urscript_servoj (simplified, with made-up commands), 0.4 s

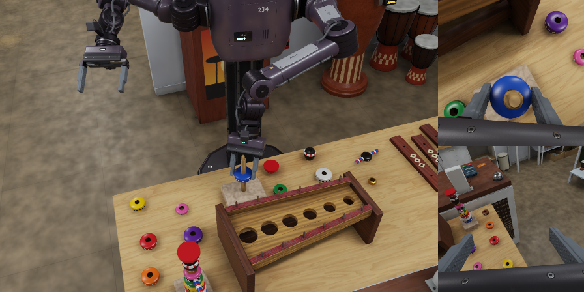R joints 73 123 -49 131 -50 -4 -56, 445 -483 401, 85 -17 -50, -23 -97 -5, 110. L joints 96 3 -106 81 -59 -16 -36, 568 -100 115, 45 -18 -88, -39 -92 0, 56. Torso joints 714. Base. Camera 1420 -218 1085, -71 4 -70, 10 99 -5
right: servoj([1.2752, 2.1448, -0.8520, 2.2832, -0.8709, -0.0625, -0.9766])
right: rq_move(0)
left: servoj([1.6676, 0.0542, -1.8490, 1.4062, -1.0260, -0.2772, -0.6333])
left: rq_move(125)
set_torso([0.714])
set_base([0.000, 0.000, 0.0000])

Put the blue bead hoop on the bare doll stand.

right: servoj([1.2762, 2.1462, -0.8525, 2.2844, -0.8704, -0.0620, -0.9763])
left: servoj([1.5596, 0.0274, -1.9243, 1.3378, -0.9109, -0.3362, -0.6867])
left: rq_move(151)
set_base([0.000, 0.000, -0.0002])
